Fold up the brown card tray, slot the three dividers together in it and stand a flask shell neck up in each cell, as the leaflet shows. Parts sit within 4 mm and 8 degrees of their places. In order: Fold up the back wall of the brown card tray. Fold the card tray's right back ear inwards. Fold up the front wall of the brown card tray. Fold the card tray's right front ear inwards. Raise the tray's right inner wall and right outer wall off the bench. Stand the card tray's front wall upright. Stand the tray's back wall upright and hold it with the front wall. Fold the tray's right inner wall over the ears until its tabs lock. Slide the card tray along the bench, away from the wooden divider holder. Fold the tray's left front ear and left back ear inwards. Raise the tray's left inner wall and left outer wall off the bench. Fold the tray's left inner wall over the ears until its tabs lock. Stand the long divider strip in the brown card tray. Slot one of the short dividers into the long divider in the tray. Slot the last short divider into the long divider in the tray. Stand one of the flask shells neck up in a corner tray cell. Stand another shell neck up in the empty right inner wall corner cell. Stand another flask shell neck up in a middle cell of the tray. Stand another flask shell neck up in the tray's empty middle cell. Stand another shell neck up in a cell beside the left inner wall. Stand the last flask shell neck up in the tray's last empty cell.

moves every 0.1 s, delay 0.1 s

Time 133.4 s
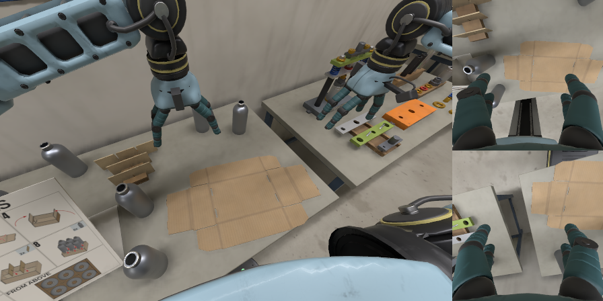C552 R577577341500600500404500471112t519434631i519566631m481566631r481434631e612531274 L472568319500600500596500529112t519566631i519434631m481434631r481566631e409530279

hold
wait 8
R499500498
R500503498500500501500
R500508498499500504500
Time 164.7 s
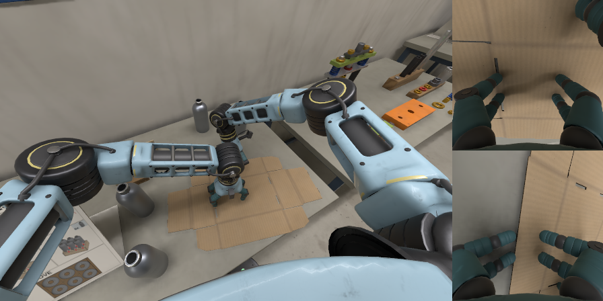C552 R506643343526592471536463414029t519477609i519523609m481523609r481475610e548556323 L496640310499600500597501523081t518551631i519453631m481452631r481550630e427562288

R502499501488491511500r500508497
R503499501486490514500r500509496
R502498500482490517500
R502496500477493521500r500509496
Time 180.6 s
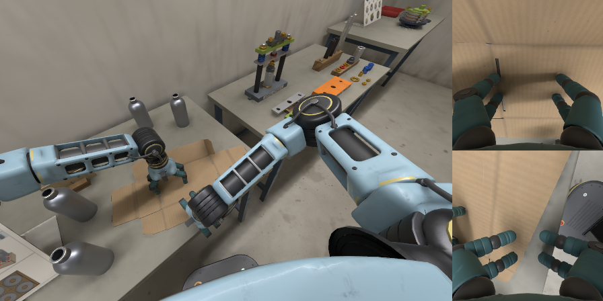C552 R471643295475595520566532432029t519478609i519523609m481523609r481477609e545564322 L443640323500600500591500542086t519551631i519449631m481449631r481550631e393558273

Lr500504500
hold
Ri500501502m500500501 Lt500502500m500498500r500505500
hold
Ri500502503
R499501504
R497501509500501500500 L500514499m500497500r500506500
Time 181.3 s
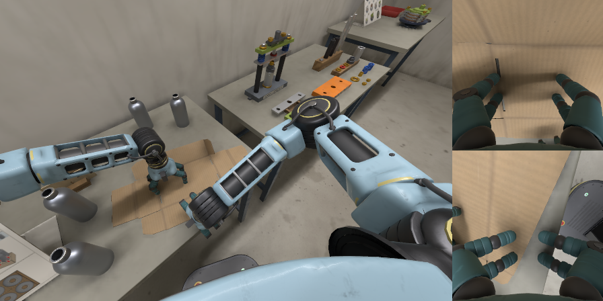C552 R471644295475595520566532432027t519478609i519521608m481522609r481477609e545565322 L443640323500600500591500542086t519551631i519449631m481449631r481550631e392558273

R496501512i500503503 L500515499
R496501513i500503503
R496500511502501499500i500503503
R497499509506502498500 Lr500507500
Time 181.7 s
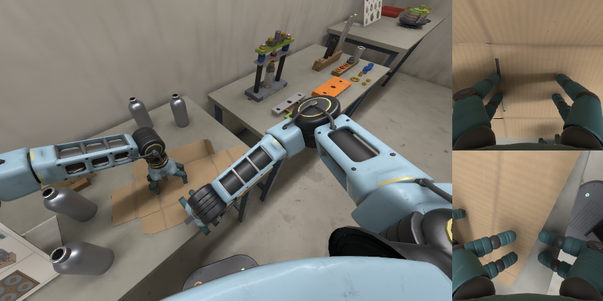C552 R470644298475595521566532432028t519478609i519522608m481523609r481477609e545565323 L443640324500600500591500542086t519551631i519449631m481449631r481550631e393558274

R499499509510506494500i500501503
R501498510514512489500i500499502 Lm500496500
R502497510513514488500
R501498508509511491500i500496500 Li500498500r500507500
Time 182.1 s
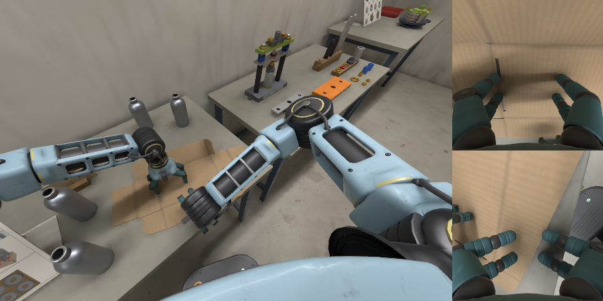C552 R470643299482594530563534431033t519478609i519527611m481523609r481477609e540565322 L443640324500600500591500542087t519552631i519449631m481449631r481551631e393558274

Ri500494499
Ri500492497 Lr500508500
Ri500491496
Ri500490496 Lm500495500
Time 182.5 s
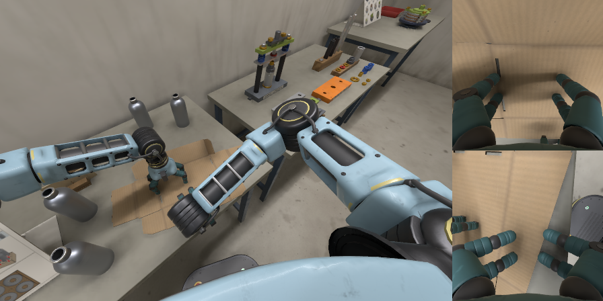C552 R470642301492592538559535427034t519478609i519528613m481523609r481477609e533566321 L443640324500600500591500542087t519552631i519449631m481449631r481550631e393558274

R500500504i500490495
Ri500489495
R500500504501499499500i500489494 Lt500499500r500509499
R500499504505498494500i500489494
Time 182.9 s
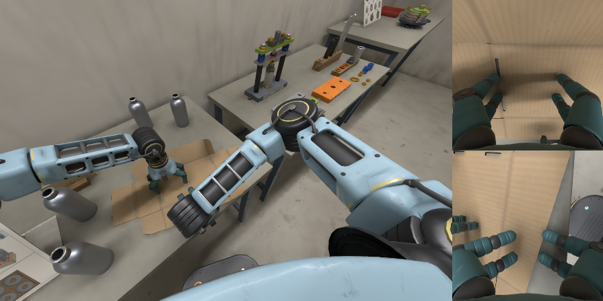C552 R470642300493592538559535427033t519478609i519527611m481523609r481477609e533566321 L443640324500600499591500542088t519553631i519448631m481449631r481550631e393558274

R499497504510497489500i500488494 Lr500510499
R499497505510497490500i500489494 Lt500499500m500495499
Ri500489494 L499515498r500510499
R499499504503499497500i500489494
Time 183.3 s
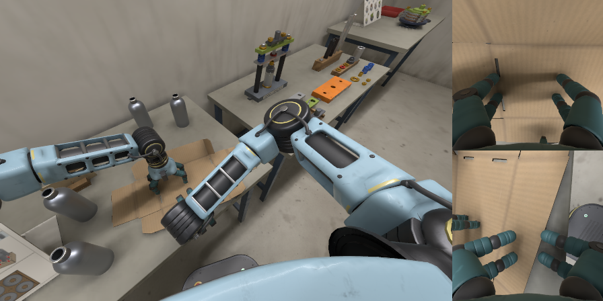C552 R471642300499589545563535431031t519478609i519525610m481523609r481477609e528565319 L443640324500600499591500542088t519552631i519448631m481449631r481550631e393558274

Ri500488495 Lt500498500r500510499
Ri500488495 Lm500501500
Lm500503500
hold
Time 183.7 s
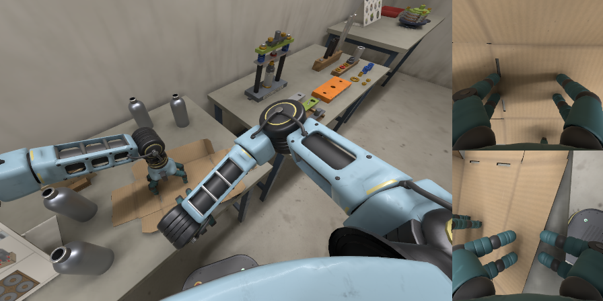C552 R471641301501588547564536432029t519478609i519523609m481523609r481477609e526565319 L443640324500600500591500542087t519552631i519449631m481445630r481552631e392558274

R498501505
R498501506500506499500 Lm500502501
R499501509501517497500
R501501510501527500500i500488495e492508495 Lt500499501i500497501
R503501507499533506500
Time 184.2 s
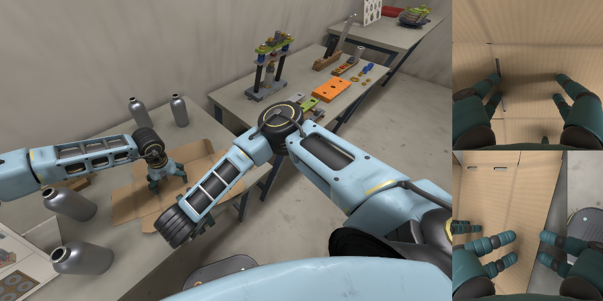C552 R471642301507588547557535426029t519478609i519523609m481523609r481477609e525566318 L442640324500600500591500542086t519552631i519449631m481447631r481552631e392558274

R505501504498531514500
R505501503497524522500 Lm500502500
R504501502498517528500i500493496 Lm500503500r500501500
R504501502499513530500i500496497m500498499 Lr500499501
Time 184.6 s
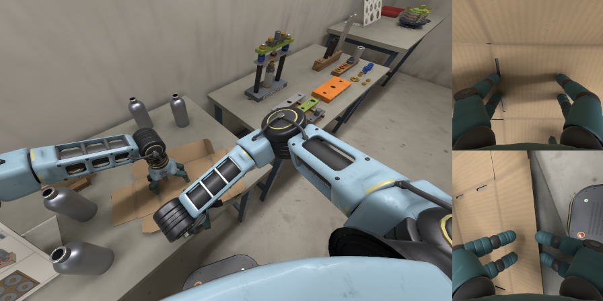C552 R473642301507590543525540412023t519478609i519516607m481525610r481477609e528569318 L443640324499600501591501542086t519551631i519448631m481447631r481560630e392558274

R503500502501510533500i500498499m500496498 Lm500504501r500497501
R502497503503507536500i500501501 Lr500496501
R500494503503498535500i500505503m500494497 Li500498500r500494501
R497493504501486530500i500508504e550491504 Lm500504501r500493501
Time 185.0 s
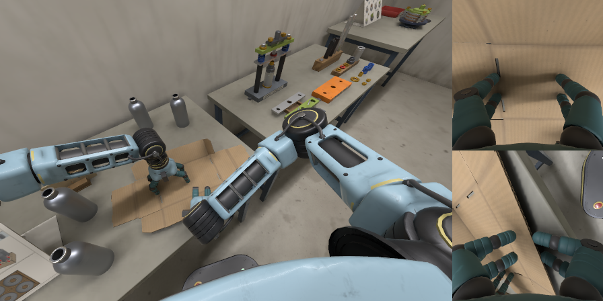C552 R473642301479587545500546411020t519478609i519514606m481526611r481477609e541572321 L443640324499600501591501542086t519551631i519448631m481447631r481559631e392558274

R493493505500474522500m500493496e532461509 Lr500492501
R493494505499474513500i500505502m500492496e510443511 Lm500505501r500492500
R495496504e496452508 Lt500501501r500492500
Rm500492496 Lm500506501r500492500
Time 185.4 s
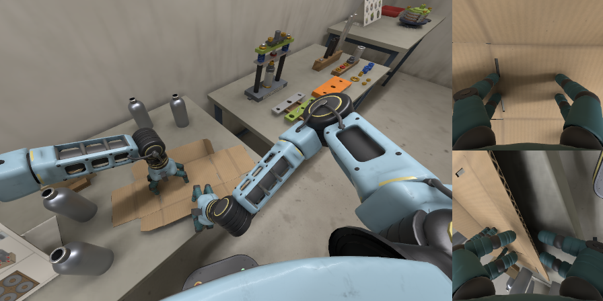C552 R470640302449578537510548413028t519478609i519522609m481524610r481477609e552564323 L443640324499600501591500542086t519550631i519448631m481446631r481554631e392558273

Rm500493496 Lr500493500
R500499503499499500500 Lm500506501
Rm500493496 Lm500506501r500496501
Lm500507501
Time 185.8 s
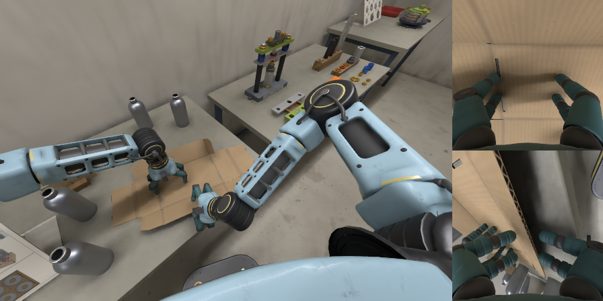C552 R470639302447578534513547413028t519478609i519522609m481523610r481477609e551557324 L443640324499600501591500542086t519551631i519448631m481447631r481550630e392558274

Rm500493496 Lt500501500
R497500503499491497500e507496500 Lr500498501
R494500504499478494500m500494496e515492500 Li500498499m500507501
R491499505499468492500e515486500
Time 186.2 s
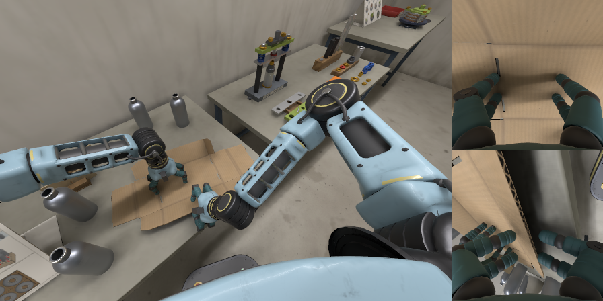C552 R470639302447579531518547413028t519478609i519522609m481522609r481477609e551557324 L443640324499600501591500542086t519551631i519448631m481448631r481550631e392558274

R490498504500464492500e511482501 Lt500501500m500507501r500499501
R494496503504465491500e502481500 Li500498500e505508503
R500495501510468489500m500496497e497483500 Lm500507502r500499502
R507494504512475488500e497484500 Le505502504
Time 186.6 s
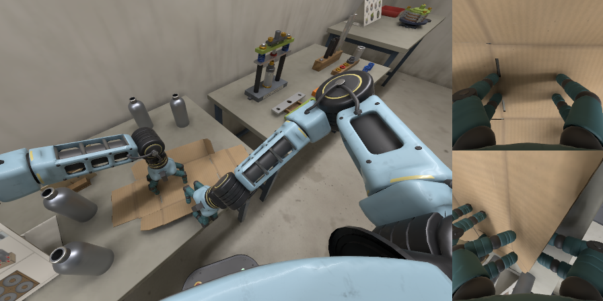C552 R468639302447584513553545428028t519478609i519522609m481521608r481477609e554553324 L443640324500600500591500542088t519552631i519448631m481448631r481550631e392558273

R513492509512484488500m500496498e502489499
R516489516507493490500m500499500 Li500500501
R515486522503499493500i500496497m500502502 Lr500499502
R511487521m500504503 Lr500500501
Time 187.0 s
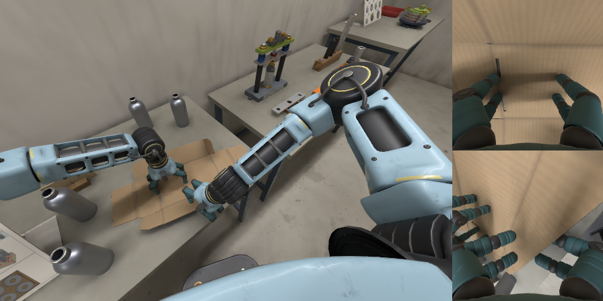C552 R472637304455588514570545444033t519478609i519527612m481518606r481477609e555549324 L443640324500600500591500542088t519552631i519448631m481449631r481551631e393557274

Ri500494496m500504503
R503496509i500493495m500504503 Lt499500501
Ri500492495m500502501
Ri500492495
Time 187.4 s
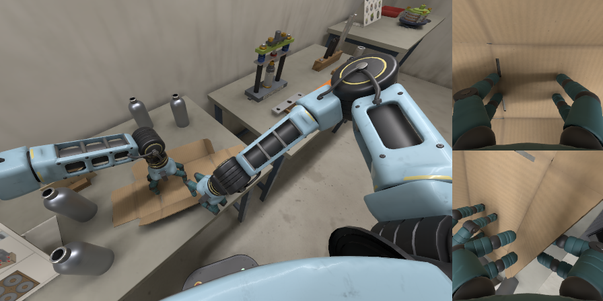C552 R474635308457589514570543443032t519478609i519526611m481522609r481477609e558545323 L443640324500600500590500543088t519552631i519448631m481449631r481551631e393557274

R501499503i500492495 Lr500500501
hold
Ri500493495
hold
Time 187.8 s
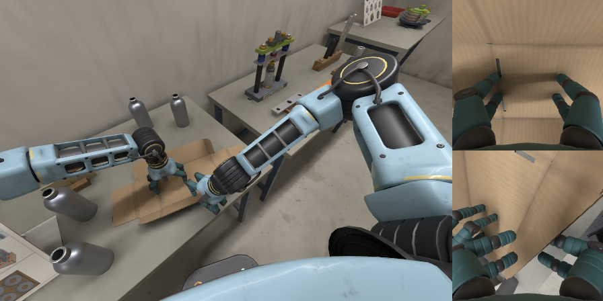C552 R474635308457589514570543443029t519478609i519523609m481523609r481477609e558545323 L443640324500600500590500543088t519552632i519448631m481449631r481551631e393557274

Lr500501501
Lt500499500
R500498506500504498500
R499494518500515492500 Li500500499
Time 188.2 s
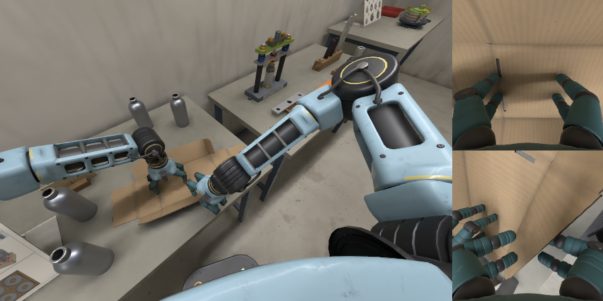C552 R474635308457589514570543443028t519478609i519522609m481523609r481477609e558545323 L443640324500600500590500543088t519552632i519448631m481449631r481551631e393557274

R497490528500525487500 Lr500501500
R496490532499528485500e470486500 Lt499499499
R495493529498526486500i500495497e470489499 Lm500505501
R496495526498523488500
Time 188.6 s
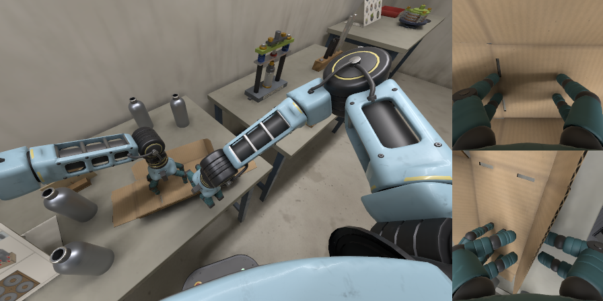C552 R473632316475594523557533425028t519478609i519522608m481523609r481477609e550542323 L443640324500600499590501543088t518552630i519448631m481449631r481551631e393557274

R495497524496521489500i500496498 Li500500501r500501501
R493500526492517490500 Lt500498501
R495502525489513492500 Lr500502501
R508502517489507498500i500496498
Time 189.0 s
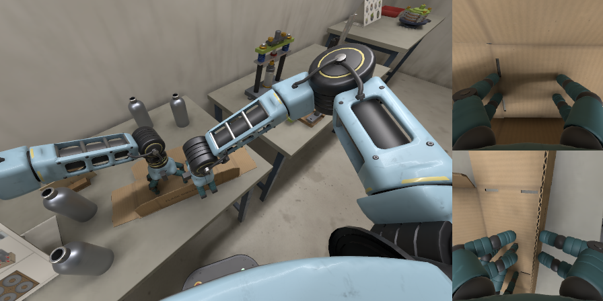C552 R472632323489597521544524414028t519478609i519522608m481523609r481477609e545541323 L443640324500600499590501543088t518552630i519448631m481449631r481551631e393557274

R522501508490503504500
R533500501492501509500i500497499
R540501500492500511500i500498500 Lt501498501r500502501
R550504507490500513500i500499501e573506489
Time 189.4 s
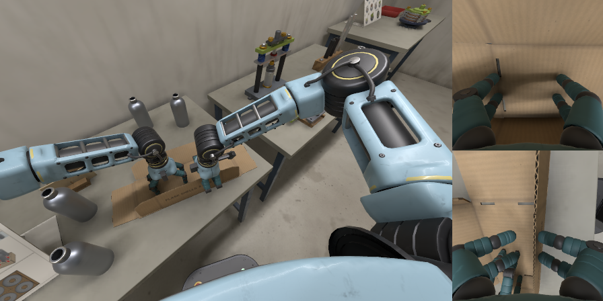C552 R478632325486598511540516410026t519478609i519520607m481523609r481477609e552543323 L443640324500600500590501543088t518552631i519448631m481449631r481551631e393557274

R555508515489497513500e578510482 Lt501498501
R549510524492492510500i500500501e561511482
R537512530497486506500e537511487 Li500501500
R525511533501483502500 Lm500505501r500503501
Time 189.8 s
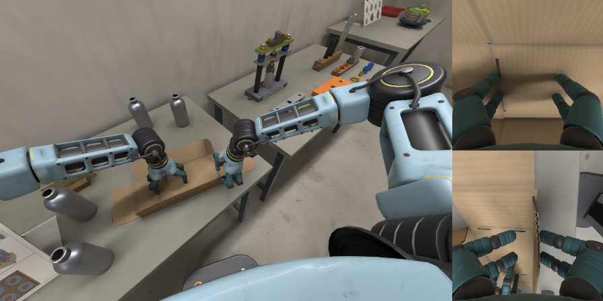C552 R494634329473596501542512410027t519478609i519521609m481523609r481477609e573546319 L442640324500600500591500542088t518552631i519448631m481448631r481551631e392557274

R515509533502480501500i500501500 Lm500505501
R497503528503476501500m500498499
R479495520502475503500m500497499
R466486507502484507500i500501501m500496499
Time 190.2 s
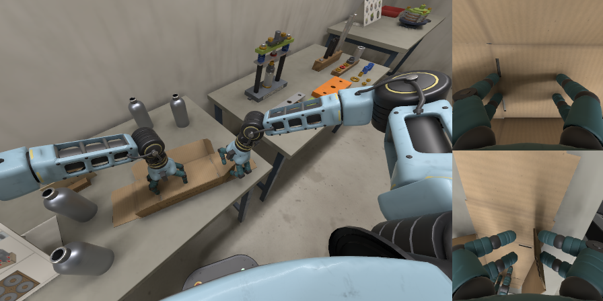C552 R497637338471596496562515423027t519478609i519521609m481525610r481477609e578549318 L442640324500600500591500542088t518552631i519448631m481449631r481551631e392557274

R462483493498493508500 Lt501498500
R463487476489494500500i500501500m500496498
R466495464480487490500 Li500502501r500504500
R470505457475477484500
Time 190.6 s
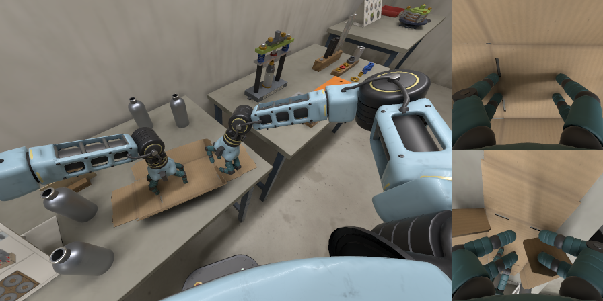C552 R486632335468594488570514430028t519478609i519522609m481522609r481477609e571550320 L442640324500600500591500542087t519551631i519448631m481449631r481551632e392557274

R476510456478475483500
R486512462493485482500 Lm500504501
R496511472507496482500
R501507485512502486500m500501501 Lr500504500
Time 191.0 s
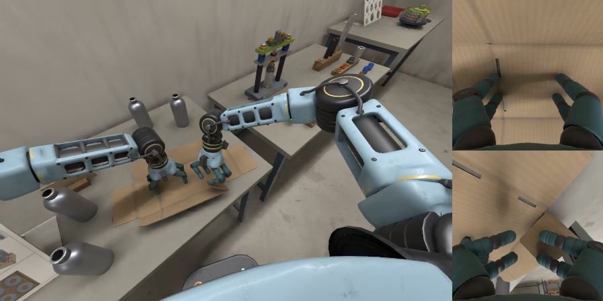C552 R480635321493593465584487447029t519478609i519522609m481520608r481477609e553554323 L443640323500600499591500542087t519551631i519448631m481449631r481551631e393557273

R503501499508505494500 Lt500498501i500502501
R508488519503511504500m500502501e519488499
R515478534501517511500m500502501
R524475536503521510500m500502501 Lt499498500
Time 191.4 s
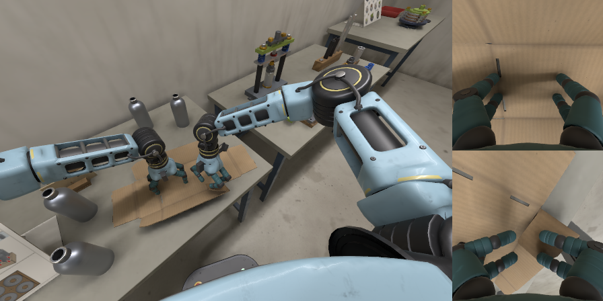C552 R481634322496597474579487440029t519478609i519522609m481521608r481477609e550550324 L443640324500600500591500542087t519552631i519448631m481449631r481551631e393557274

R531479530505522506500 Lr500504500
R534483523506521501500
R535484520507522499500
R535480518509524499500
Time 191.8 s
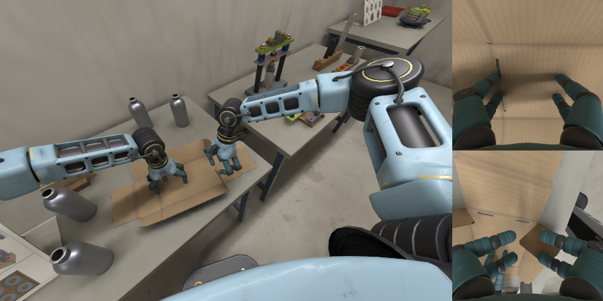C552 R490627332483597482563496422029t519478609i519522609m481522609r481477609e565545322 L443640323500600500591500542087t519551631i519448631m481449631r481551631e392557274

R532479514510525498500 Li500503501
R521484509508518499500 Lm500503501
Lt500498501r500505500
hold
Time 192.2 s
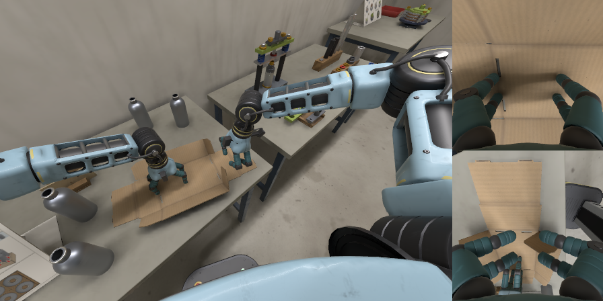C552 R500621336481598496542505409029t519478609i519522609m481522609r481477609e576539317 L442640324500600500591500542087t519551631i519448631m481449631r481551631e392557274

hold
Li500503500
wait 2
R500501501
R501501501
hold
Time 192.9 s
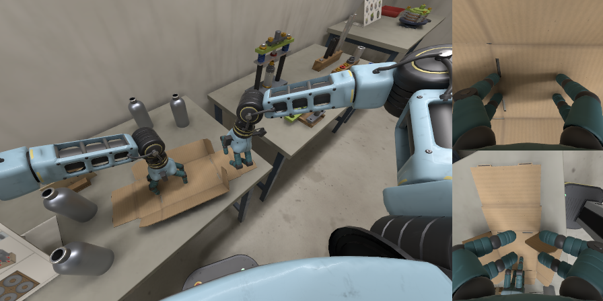C552 R500621336482598497541505409029t519478609i519522609m481522609r481477609e577539316 L443640324500600500591500542087t519551631i519449631m481449631r481551631e392557274

R501501500 Lt499499501
hold
hold
Lr500505500
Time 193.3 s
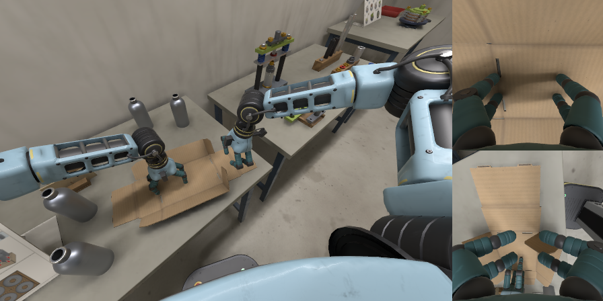C552 R500621336482598497541505409029t519478609i519522609m481522609r481477609e578539316 L443640324500600500591500542087t518552631i519449631m481449631r481551631e392557274

Li500502501
R503503503501492500500 Lm500502501
R507506506503480500500
R512509510505465500500
R516512513507454501500e509507497
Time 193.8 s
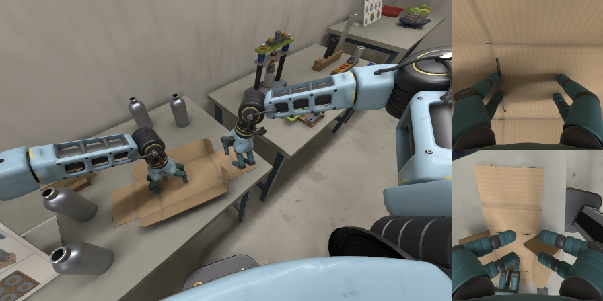C552 R502622337482598497551507414029t519478609i519522609m481522609r481477609e578539316 L443640324500600500591500542086t518552631i519449631m481449631r481551631e392557274

R519514514508447503500e511510496
R520515515508444505500e513511495 Lt500499500
R520515515507443506500 Li500501500
R520515515506442507500
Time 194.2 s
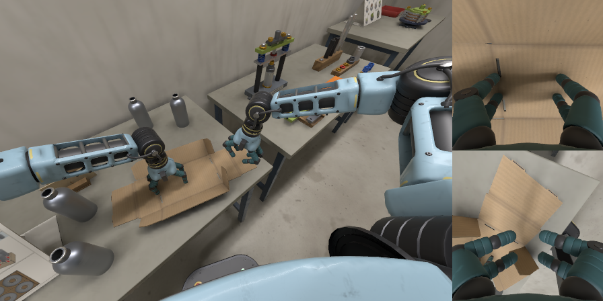C552 R508626341481598494589515457029t519478609i519523609m481522609r481477609e581542315 L443640324500600500591500542086t519551631i519449631m481449631r481551631e392557274

R520515515505442508500 Lr500506499
R520514515504442509500
R521515516503443509500
R520515516501443509500
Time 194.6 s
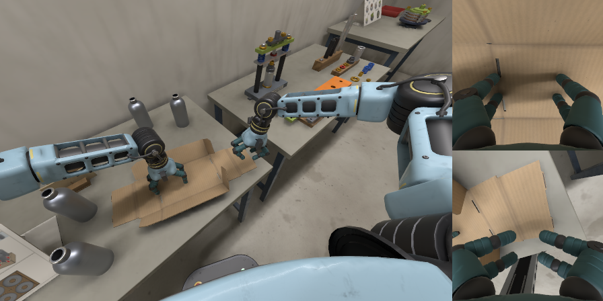C552 R514630346479597486595524520029t519478609i519523609m481522609r481477609e584548314 L443640323500600500591500542086t519551631i519449631m481449631r481551631e392557274

R517520514500450508500
R513527511499459507500e486516507
R508529507500474504500e486514507 Li500501501r500505500
R504526504500486502500e489511505 Lm500502501r500502500
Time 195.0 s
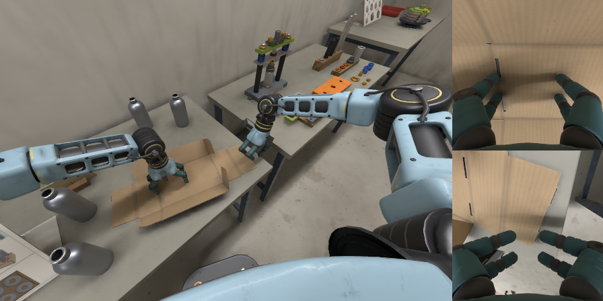C552 R520637350481595474569532566029t519478609i519523609m481522609r481477609e582554316 L443640323499600500591501542086t519551631i519448631m481448631r481555631e392557274

R501520501e493508503
R500516500 Lr500499501
R500511500 Lr500498500
Lt500500501r500497500
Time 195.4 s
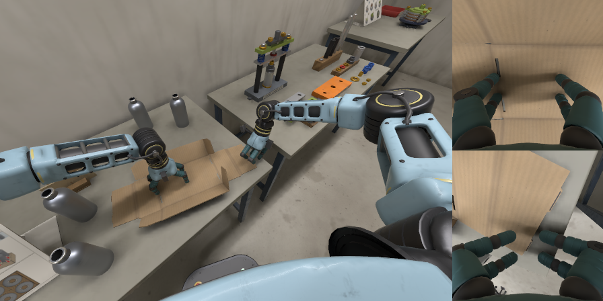C552 R521644350482594473563532571029t519478609i519522609m481522609r481477609e578557317 L443640324499600501591501542086t519551631i519448631m481448631r481556631e392557274

Lt500501501r500496500
Ri500501502 Li500502500m500503501r500495501
Ri500502502
Lm500504501r500495501
R497501500i500502503 Li500502500
R494501499i500503503m500501501 Lt500502501r500494501
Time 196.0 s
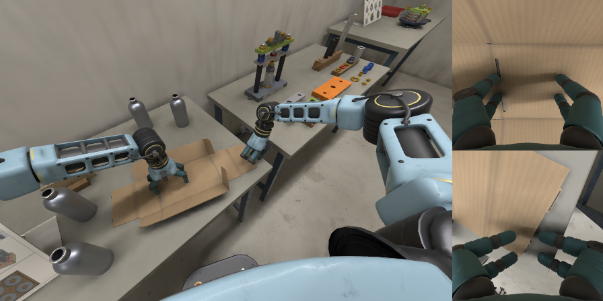C552 R521644350482595473563532571027t519478609i519521608m481522609r481477609e578557317 L443640324499600501591500543086t519551631i519448631m481448631r481554631e392557274

R490500498
R489500497 Lr500494501
R490500497499500501500i500503503
R493499498496500503500i500503503 Lm500504501
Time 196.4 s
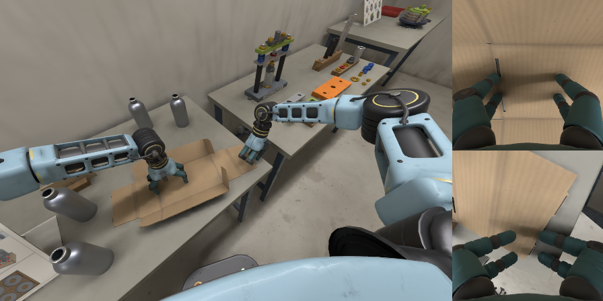C552 R519644350482595474563532571029t519478609i519523609m481523609r481477609e577557318 L443640324500600501590500543086t518551631i519449631m481448631r481553631e392557274

R494498499494500507500 Lr500495501
R495497500496499513500i500500502 Lr500495501
R496497500501499519500 Lt500503500
R497496500506498523500i500497501 Lm500505501
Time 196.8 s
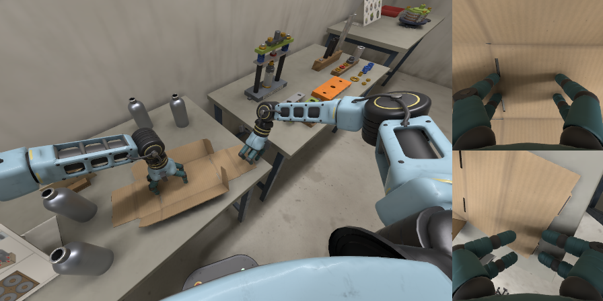C552 R518643349474592470560540569032t519478609i519526611m481523609r481477609e578558317 L442640324500600501590500543086t518550632i519448631m481448631r481552631e392557274

R496495500510499525500i500496500 Lr500495500
R495493500512502525500i500495499 Lt500504500
R494493500512505522500i500493498 Lm500506501
Ri500493498 Lr500495501
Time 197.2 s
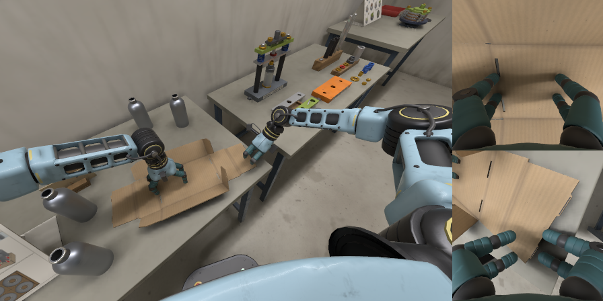C552 R517641349450584480549547573033t519478609i519527611m481523609r481477609e588561311 L442640324500600501590500543086t519550631i519448631m481447631r481551631e391557273

R495497500504503508500i500492497 Lt500505500r500496501
hold
Ri500493498
R496500499500499500500i500494498 Li500501501m500506502r500496501
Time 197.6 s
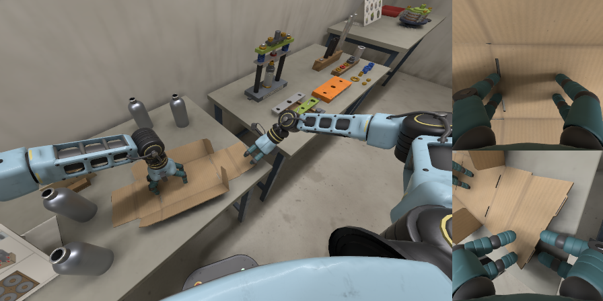C552 R516640350441580486548548574030t519478609i519524609m481523609r481477609e594562306 L442640324500600501590500543086t519551631i519449631m481448631r481551631e392557273

hold
hold
R492500499502511503500i500495499
R489500500505524506500 Lt500505499
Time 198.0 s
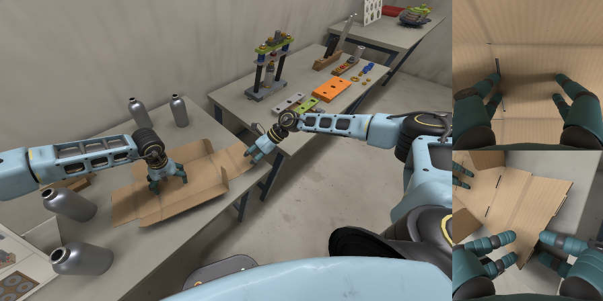C552 R516640350441580487548547574028t519478609i519522608m481523609r481477609e594562306 L442640323499600501590500543086t519551631i519449631m481448631r481551631e392557273

R487499501507534506500
R486499502508538505500i500496501 Lr500497501
R486498502506537504500i500497501 Li500501500
R485497501504534503500i500498501 Lm500507501
